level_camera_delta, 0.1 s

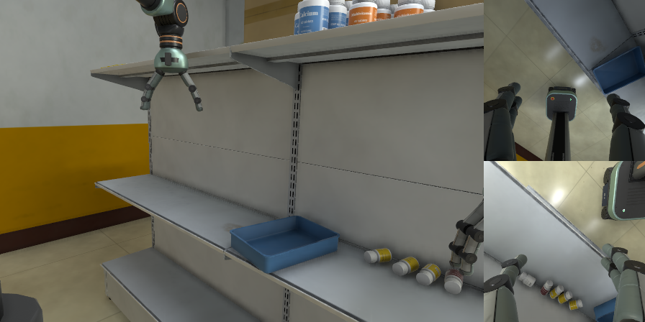R 393 219 423, 2 100 1, -100 2 4, 115, tips 0 -67 146, 12 65 147, -12 65 147. L -192 9 874, 0 100 -1, 100 0 -1, 126, tips 0 75 145, 12 -74 147, -12 -74 147. Camera 1085, 0 18 98, 100 -2 0

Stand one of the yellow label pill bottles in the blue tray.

R490501539508514492484t500508499i500490499m500490499 L484501506500497501500
